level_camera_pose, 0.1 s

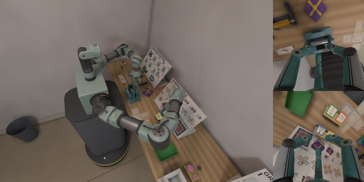R 261 787 467, 0 100 0, -39 0 92, 44, tips 0 -30 146, 26 15 147, -26 15 147. L 29 816 835, 2 100 0, 63 -1 -78, 28, tips 0 34 147, 14 -8 146, -13 -8 147. Base. Camera 1008, 3 75 66, 100 -4 0
R565697367500600500461500592044t500500500i500500500m500500500 L507704459502600500563499422028t500500500i500500500m500500500 B500500500

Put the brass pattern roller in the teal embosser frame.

Rt500501500 L510705476501600500587499451028t500501500m499500500
